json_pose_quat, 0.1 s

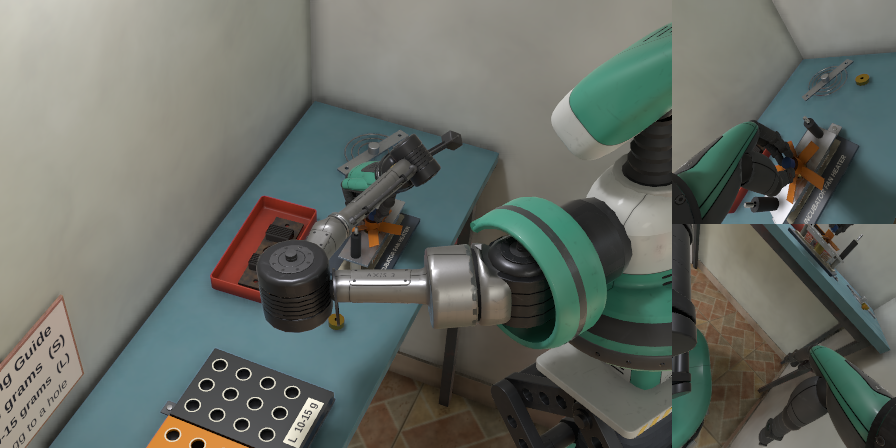R 262 -200 693, 0 0 -100, 70 71 0, 96, tips 15 -12 123, 21 106 124, 4 106 125, -12 107 122, -28 104 102. L 468 145 887, 0 0 -100, -100 -9 0, 10, tips 15 -35 124, 24 -61 125, 6 -58 125, -10 -43 56, -22 -42 51. Base. Camera -554 938 2123, 59 -41 -70, -57 -82 0
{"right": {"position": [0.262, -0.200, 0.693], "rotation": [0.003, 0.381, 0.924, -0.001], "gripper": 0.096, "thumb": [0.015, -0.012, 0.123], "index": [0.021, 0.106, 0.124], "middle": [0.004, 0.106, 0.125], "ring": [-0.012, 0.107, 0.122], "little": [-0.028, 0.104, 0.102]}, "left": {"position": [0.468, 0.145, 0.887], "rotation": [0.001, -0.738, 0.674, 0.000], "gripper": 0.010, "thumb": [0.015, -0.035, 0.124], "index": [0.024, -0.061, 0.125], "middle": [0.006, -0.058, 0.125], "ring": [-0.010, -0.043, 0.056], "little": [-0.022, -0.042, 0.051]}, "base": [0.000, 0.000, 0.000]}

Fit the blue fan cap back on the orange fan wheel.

{"right": {"ring": [-0.013, 0.107, 0.122]}, "left": {"position": [0.468, 0.146, 0.884], "rotation": [0.002, -0.739, 0.674, 0.000], "gripper": 0.011, "thumb": [0.015, -0.033, 0.124], "middle": [0.006, -0.060, 0.125], "ring": [-0.010, -0.044, 0.055]}}
